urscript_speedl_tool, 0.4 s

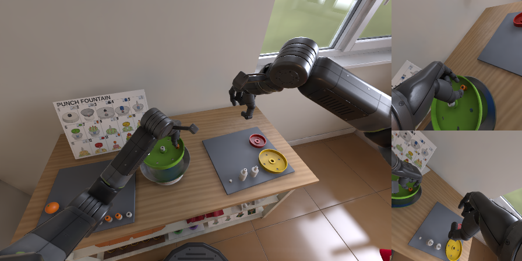R 139 327 401, -1 100 0, -34 0 94, 25, tips 16 19 106, 16 75 108, 6 44 75, -10 41 66, -21 39 59. L -80 503 423, 0 100 0, -14 0 -99, 10, tips 15 -29 124, 15 -65 126, 7 -43 74, -10 -40 66, -21 -39 60. Base. Head 0 46. Camera 1458, 0 72 69, 100 0 0

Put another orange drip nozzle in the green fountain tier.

speedl(in_tool([0.000, 0.000, 0.000, 0.00, 0.00, 0.00]), a=5) # right
rq_move(188) # right
set_thumb([0.000, 0.000, 0.000]) # right
set_index([0.000, 0.000, 0.000]) # right
set_middle([0.000, 0.000, 0.000]) # right
set_ring([0.000, 0.000, 0.000]) # right
set_little([0.000, 0.000, 0.000]) # right
speedl(in_tool([-0.027, 0.016, -0.010, 0.00, 0.00, 0.02]), a=5) # left
rq_move(221) # left
set_thumb([0.000, 0.008, 0.000]) # left
set_index([0.000, -0.007, 0.000]) # left
set_middle([0.000, 0.000, 0.000]) # left
set_ring([0.000, 0.000, 0.000]) # left
set_little([0.000, 0.000, 0.000]) # left
set_base([0.000, 0.000, 0.000])
set_head([0.00, 0.00])
